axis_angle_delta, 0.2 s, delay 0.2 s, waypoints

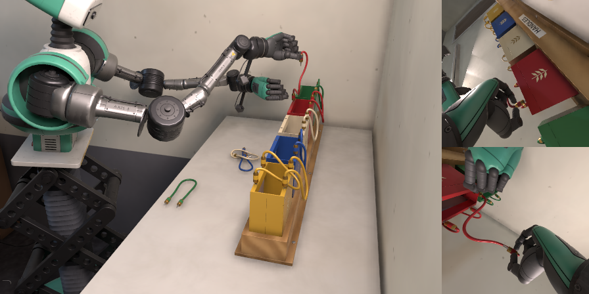R 766 -6 351, 94 -31 -11, 31 95 -1, 0, tips 19 35 107, 20 56 108, 6 45 63, -10 43 56, -22 42 50. L 757 90 193, 98 -18 -6, 17 98 -7, 3, tips 17 -33 106, 18 -58 108, 6 -45 63, -10 -43 56, -22 -41 51. Base. Camera 344 -1263 641, 11 90 -42, 99 -13 -1

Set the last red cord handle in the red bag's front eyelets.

right position: -0.5 0.3 -2.8; rotation: -0.73 -0.33 -0.60 0.1; gripper: 0.0; thumb: 0.2 1.2 -0.5; index: 0.2 -1.5 -1.1; middle: 0.0 -0.1 0.0; ring: 0.0 0.0 0.0; little: 0.0 0.0 0.0
left position: -2.5 3.3 0.7; rotation: -0.11 -0.42 -0.90 0.4; gripper: 1.0; thumb: 0.0 0.5 0.1; index: -0.1 -0.7 0.0; middle: 0.0 0.1 0.5; ring: 0.0 0.1 0.4; little: 0.1 0.2 0.2
base: 0.0 0.0 0.0
